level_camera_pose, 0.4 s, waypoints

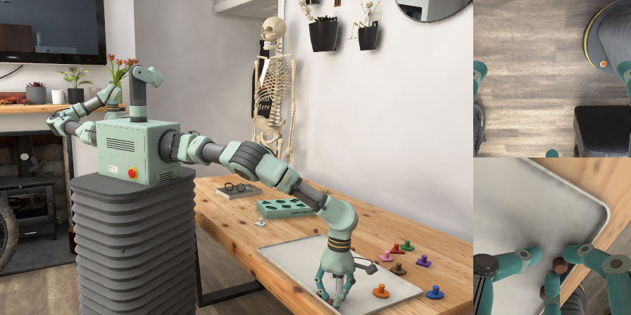R 280 589 934, 0 100 0, -91 0 -42, 29, tips 0 -22 146, 19 11 146, -20 12 146. L -606 321 1868, 0 100 0, 84 0 -55, 142, tips 0 82 147, 71 -41 147, -71 -41 147. Base. Camera 609, 0 21 98, 100 -2 0
R570647484500600500409500458029t500500500i500500500m500500500 L348580717500600500584500445142t500500500i500500500m500500500 B500500500

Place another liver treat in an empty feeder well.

R570647483500600500409500458023i496498500m504498500
